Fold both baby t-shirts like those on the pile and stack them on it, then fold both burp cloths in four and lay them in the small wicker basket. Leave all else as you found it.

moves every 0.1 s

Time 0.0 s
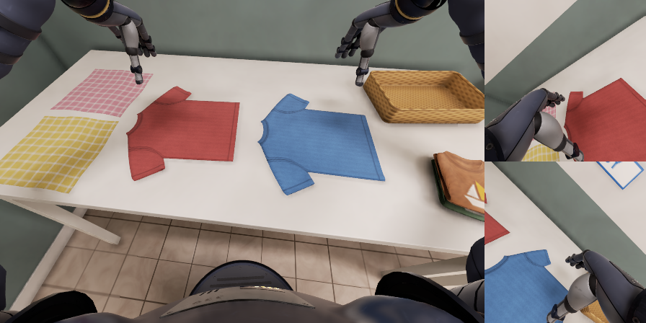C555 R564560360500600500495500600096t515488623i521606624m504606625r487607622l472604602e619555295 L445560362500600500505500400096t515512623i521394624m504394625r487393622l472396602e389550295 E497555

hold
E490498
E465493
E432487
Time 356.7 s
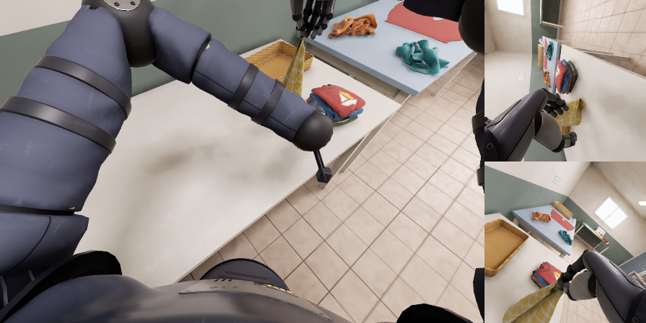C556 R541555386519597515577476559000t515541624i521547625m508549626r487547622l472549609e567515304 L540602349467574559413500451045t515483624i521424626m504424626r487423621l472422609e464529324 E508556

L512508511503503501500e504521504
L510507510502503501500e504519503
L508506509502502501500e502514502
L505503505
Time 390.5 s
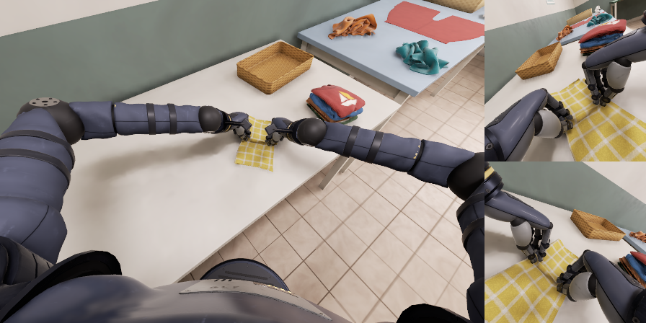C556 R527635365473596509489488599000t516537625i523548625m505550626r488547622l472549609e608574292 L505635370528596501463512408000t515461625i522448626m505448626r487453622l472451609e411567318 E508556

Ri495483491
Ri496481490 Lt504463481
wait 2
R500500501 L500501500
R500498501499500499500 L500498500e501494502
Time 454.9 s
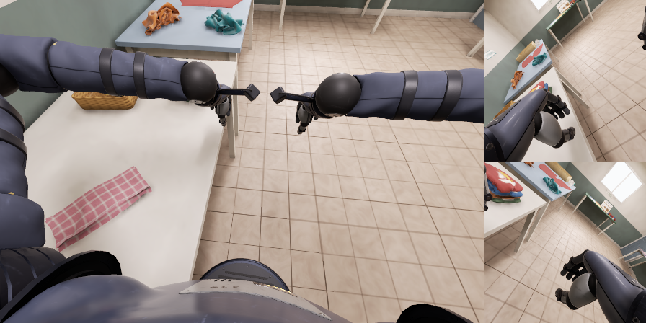C556 R544602352501600506514494599027t515526624i521567625m504568625r488567621l472570609e612535289 L489602360501600506486506401026t515474624i521433625m504433625r487432621l472430609e406537315 E508556

B553500499
B556500499
B559500499
B563500499
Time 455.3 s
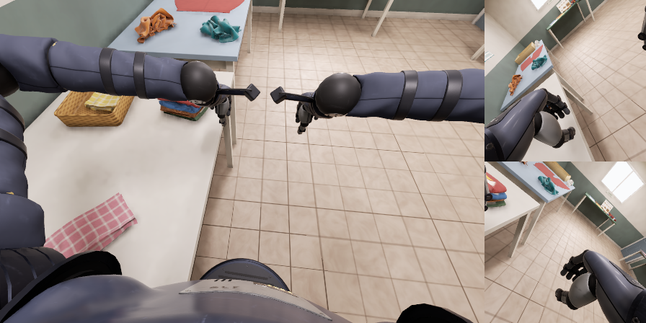C556 R544602352501600506514494599027t515526624i521567625m504568625r488567621l472570609e611535288 L489602360501600506486506401026t515474624i521433625m504433625r487432621l472430609e406537314 E508556

B566500499
B568500499
B570500499
B571500499
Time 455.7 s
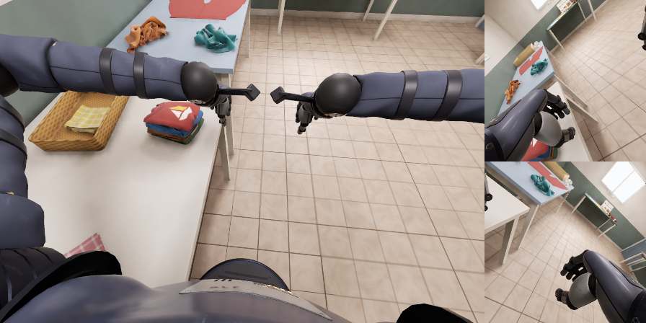C556 R544602352501600506514494599027t515526624i521567625m504568625r488567621l472570609e611535287 L489602360501600506486506401026t515474624i521433625m504433625r487432621l472430609e406537313 E508556

B571500499
B572500499
B572500500
B571500500
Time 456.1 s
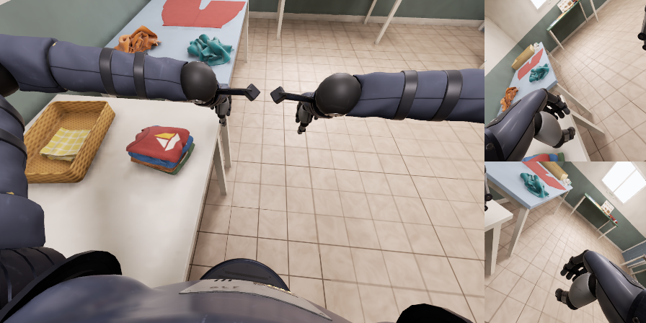C556 R544602352501600506514494599027t515526624i521567625m504568625r488567621l472570609e611535287 L489602360501600505486506401026t515474624i521433625m504433625r487432621l472430609e406537313 E508556

B569500499
B568500499
B566500499
B563500499
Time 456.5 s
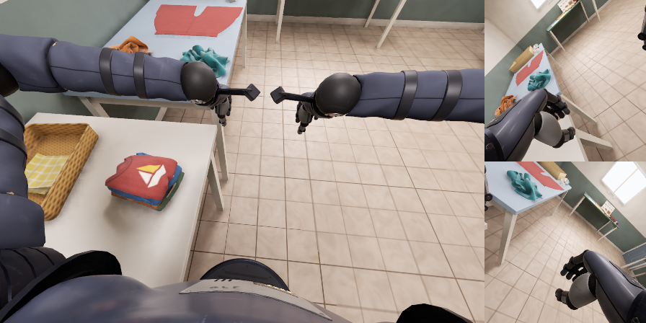C556 R544602352501600505514494599027t515526624i521567625m504568625r488567621l472570609e611535288 L489602360501600505486506401026t515474624i521433625m504433625r487432621l472430609e406537313 E508556

B560500499
B556500499
B552500499
B548500500
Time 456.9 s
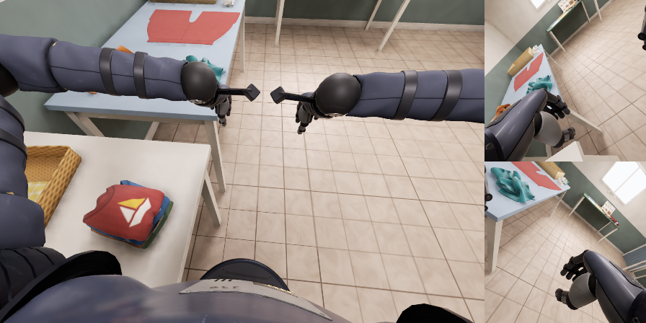C556 R544602352501600505514495599027t515526624i521567625m504568625r488567621l472570609e611535288 L489602360501600505486505401026t515474624i521433625m504433625r487432621l472430609e406537314 E508556

B543500500
B538500500
B533500500
B528500500
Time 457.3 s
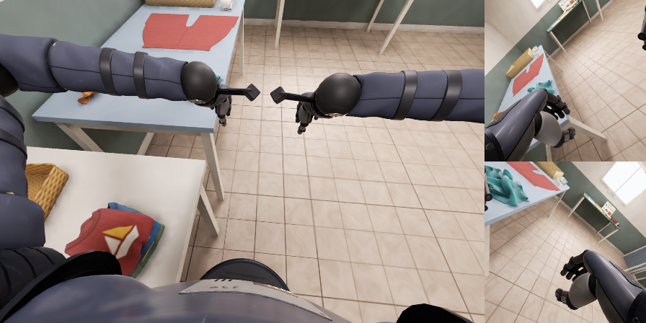C556 R544602352501600505514495599027t515526624i521567625m504568625r488567621l472570609e612535289 L489602360501600505486505401026t515474624i521433625m504433625r487432621l472430609e406537315 E508556

B522500499
B516500499
B510500500
hold
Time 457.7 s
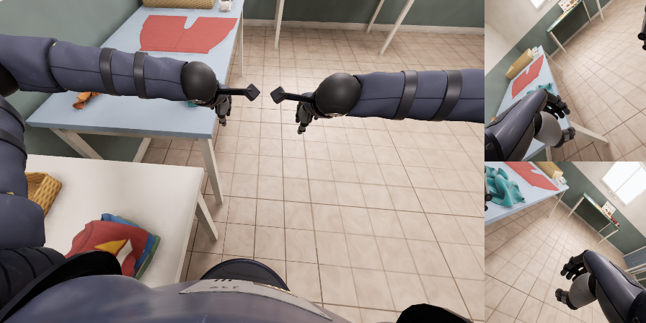C556 R544602352501600505514495599027t515526624i521567625m504568625r488567621l472570609e612535290 L489602360501600505486505401026t515474624i521433625m504433625r487432621l472430609e407537316 E508556

hold
hold
hold
hold
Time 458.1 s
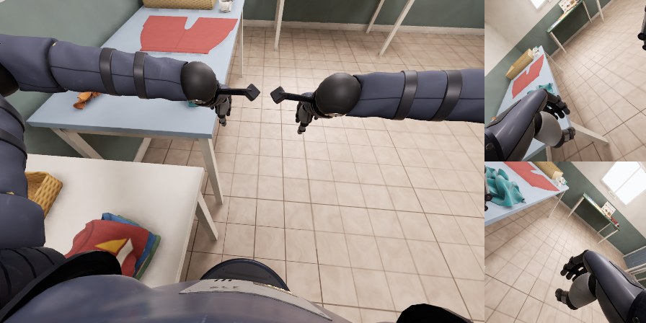C556 R544602352501600506514494599027t515526624i521567625m504568625r488567621l472570609e612535291 L489602360501600506486506401026t515474624i521433625m504433625r487432621l472430609e407537317 E508556

B501500500
B509500500
B523500500
B536500499
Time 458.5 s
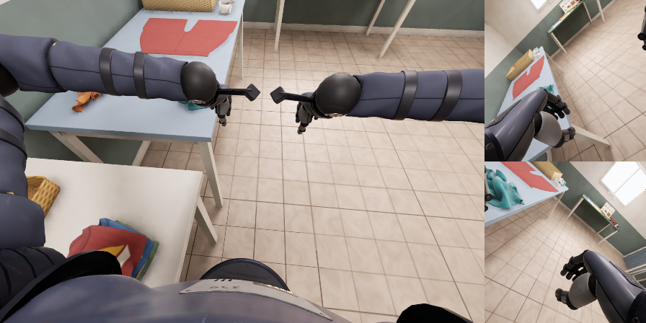C556 R544601353501600506514494599027t515526624i521567625m504568625r488567621l472570609e612535291 L489601360501600506486506401026t515474624i521433625m504433625r487432621l472430609e407538317 E508556

B540500499
B535500499
B521500500
hold
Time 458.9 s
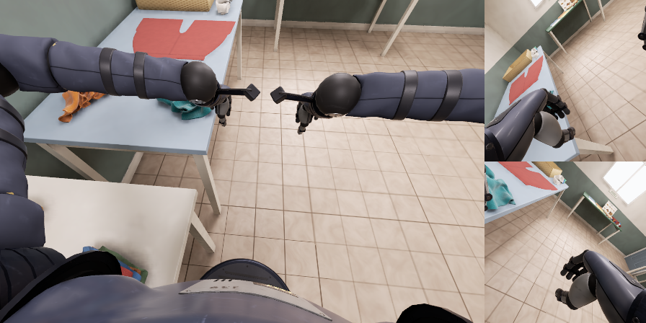C557 R544603351501600504514495599027t515526624i521567625m504568625r488567621l472570609e611535288 L488603359501600504486505401026t515474624i521433625m504433625r487432621l472430609e406537314 E508556

B500500504
B499500509
B500500515
B501500519
